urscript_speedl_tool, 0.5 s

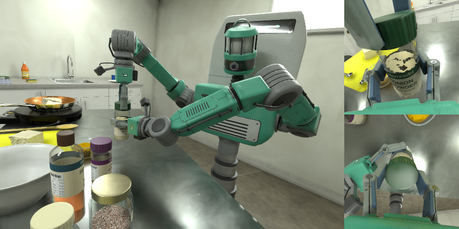R -166 155 667, 0 100 0, -34 0 94, 53. L -175 217 673, -78 9 62, 63 0 78, 52. Base. Camera 356, 2 26 97, 100 -9 0

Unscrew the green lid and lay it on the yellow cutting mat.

speedl(in_tool([0.000, 0.001, -0.016, 0.00, 0.00, -0.45]), a=5) # right
rq_move(158) # right
speedl(in_tool([0.000, 0.000, 0.000, 0.00, 0.00, 0.00]), a=5) # left
rq_move(161) # left
set_base([0.000, 0.000, 0.000])
